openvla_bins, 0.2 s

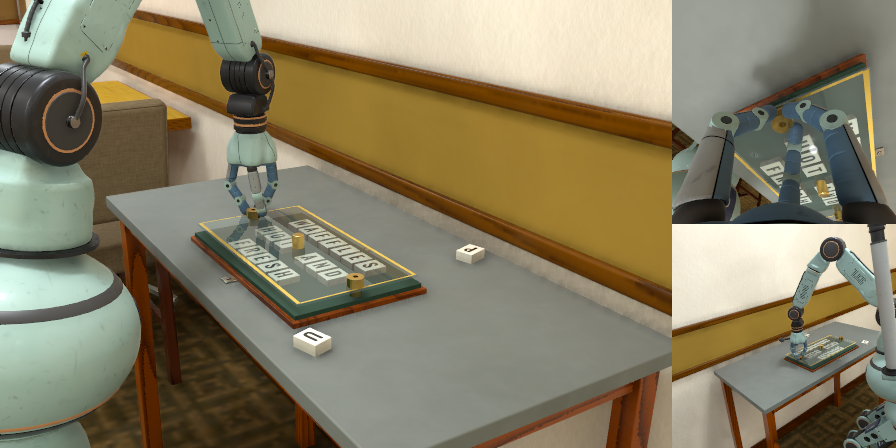R -152 -28 1405, 1 94 35, 91 14 -40, 18, tips 0 -18 146, 14 -1 144, -3 18 143. Base. Camera 498, 0 -94 -34

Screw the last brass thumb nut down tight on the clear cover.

128 127 127 126 114 123 38 128 124 128 133 127 128 125 133 129 128 128 128
